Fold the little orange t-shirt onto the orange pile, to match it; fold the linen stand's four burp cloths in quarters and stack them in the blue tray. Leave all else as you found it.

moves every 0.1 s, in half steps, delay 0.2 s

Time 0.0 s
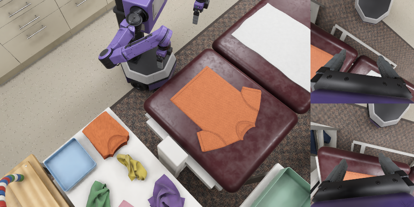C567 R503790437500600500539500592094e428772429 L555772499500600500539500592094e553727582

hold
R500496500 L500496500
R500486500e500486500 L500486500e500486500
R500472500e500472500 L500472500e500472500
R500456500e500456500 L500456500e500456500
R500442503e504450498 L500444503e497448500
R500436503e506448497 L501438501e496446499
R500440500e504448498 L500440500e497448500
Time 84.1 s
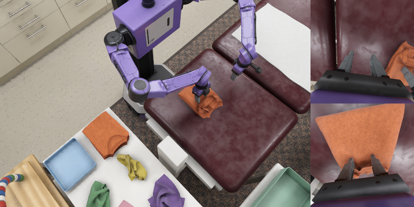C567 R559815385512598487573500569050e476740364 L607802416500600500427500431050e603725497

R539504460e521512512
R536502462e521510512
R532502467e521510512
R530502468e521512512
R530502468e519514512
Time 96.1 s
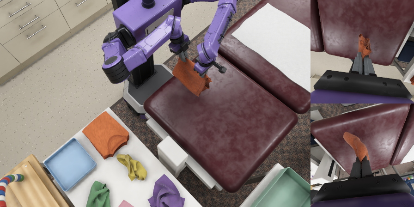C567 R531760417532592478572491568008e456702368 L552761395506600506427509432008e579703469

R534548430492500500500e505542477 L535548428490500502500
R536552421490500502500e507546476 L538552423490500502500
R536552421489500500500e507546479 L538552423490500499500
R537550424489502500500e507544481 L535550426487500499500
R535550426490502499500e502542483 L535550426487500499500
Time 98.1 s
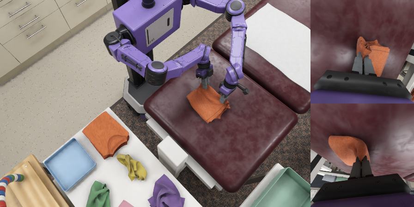C567 R566809402516583447570528565008e498730382 L588809380489595471430472434008e597739478

R539524540 L539526537
R525508526 L523508522497500503500
R510496513500500500500 L510496510
R504496507 L504494507
R516494515504500496500 L517494517503500497500
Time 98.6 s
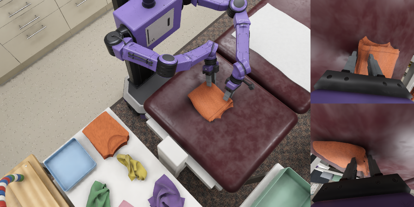C567 R574814409513581443568534564035e507736393 L595814387485593466432466436035e602743487

R532492530507500493500 L532492530507500493500
R543490541508500491500e513508527 L542490540510500490500
R543486544510500490500e513510527 L542486543510500490500
R531472538511500488500e506498511 L532472536510500490500
R516458529511500488500e496486493 L516458529513500490500
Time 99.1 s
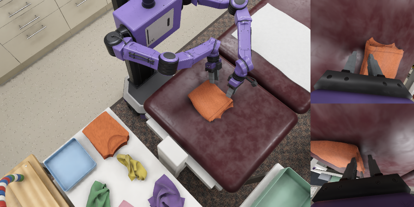C567 R580812415516583447570528566035e509737397 L601813393490595470430472434035e603740491

R506446522511498488500 L506446522511500488500
R499446518510498490500 L500446520511500488500
R499460513 L499462516
hold
hold
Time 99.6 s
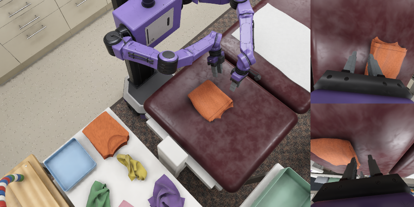C567 R582802420523585453571518568035e507732395 L603803398497597477428482433035e603732493

hold
hold
hold
hold
B501500500
B508500500
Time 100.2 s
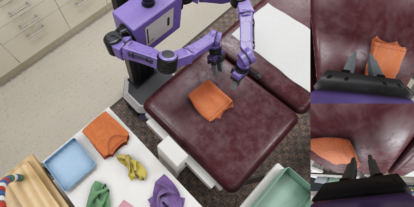C567 R582801421523585453571518568035e507731395 L603802399497597478428483433035e603731493

B520500500
L503502497 B526500496
L506506494501500501500 B520500491
hold
hold
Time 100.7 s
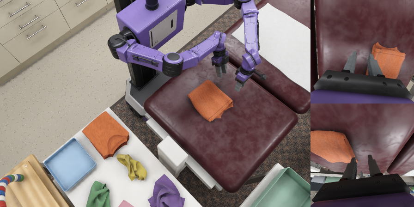C567 R590802415523586454571518569035e514731389 L611803393497597478429482432035e609731488

hold
hold
hold
hold
hold
